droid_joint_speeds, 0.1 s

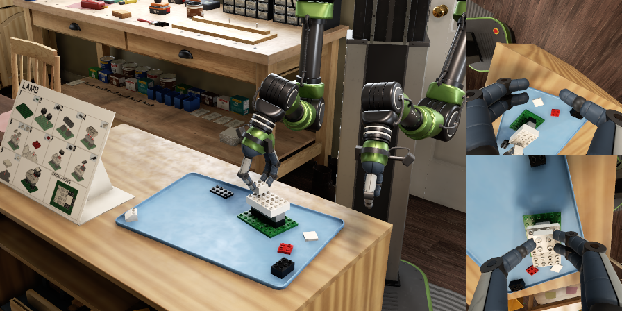R joints 10 1 124 -18 -92 -155, 471 -319 105, -4 3 -100, -76 65 5, 25, tips 0 -21 144, 12 21 146, -12 21 146. L joints -32 23 98 -16 -84 -159, 573 -49 134, 0 0 -100, 99 -12 0, 42, tips 0 30 130, 12 -29 131, -12 -29 131. Torso joints 619. Base. Camera 1806 -136 827, -89 -17 -43, -18 98 -1

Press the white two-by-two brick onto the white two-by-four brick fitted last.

[-0.07, -0.06, -0.01, -0.11, 0.12, 0.04, 0.91, 0.000, 0.000, 0.000, 0.000, 0.000, 0.000, 0.000, 0.000, 0.000, 0.00, 0.00, 0.00, 0.00, 0.00, 0.00, 0.67, 0.000, 0.000, 0.000, 0.000, 0.000, 0.000, 0.000, 0.000, 0.000, 0.000, 0.000, 0.000, 0.00]
